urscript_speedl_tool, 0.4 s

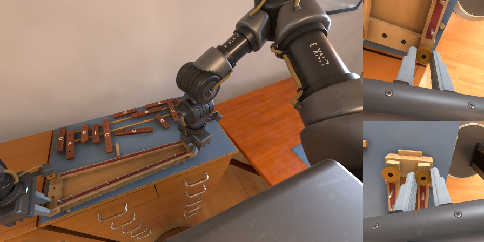R 40 511 308, 0 100 0, 63 0 -77, 22. L -399 510 111, 0 100 0, 46 0 -89, 22. Base. Camera 1522, 0 76 65, 100 0 0

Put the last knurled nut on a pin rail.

speedl(in_tool([0.000, -0.002, 0.001, 0.02, 0.00, 2.17]), a=5) # right
rq_move(255) # right
speedl(in_tool([0.002, 0.001, 0.000, 0.00, 0.00, 2.17]), a=5) # left
rq_move(255) # left
set_base([0.000, 0.000, 0.000])
